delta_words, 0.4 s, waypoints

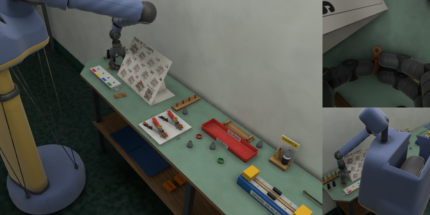R -271 1156 1884, 6 100 0, -100 6 0, 4, tips 0 -14 158, 15 12 160, -15 12 160. Base. Camera 1163, 2 63 78, 100 -2 0

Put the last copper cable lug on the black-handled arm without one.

R up 5 near 1 close 4t500505498i500497498m500497499 B500500500
